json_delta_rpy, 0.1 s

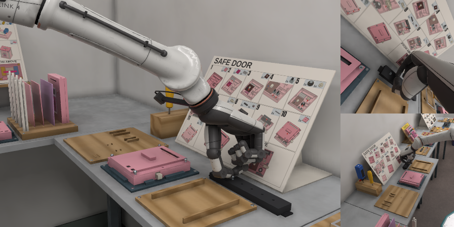R 260 -680 12, -18 -12 -98, 54 -84 0, 0, tips 24 54 155, 26 77 157, 9 61 105, -14 57 93, -30 55 84. Base. Camera -509 -517 362, 97 -2 -25, -2 -100 1

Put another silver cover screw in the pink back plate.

{"arm": {"thumb": {"thumb_x": -0.3, "thumb_y": 3.2, "thumb_z": -0.8}, "index": {"index_x": 0.0, "index_y": -2.1, "index_z": 0.3}, "middle": {"middle_x": 0.0, "middle_y": 0.1, "middle_z": -1.4}, "ring": {"ring_x": 0.0, "ring_y": 0.0, "ring_z": -1.4}, "little": {"little_x": -0.1, "little_y": 0.0, "little_z": -1.2}}}
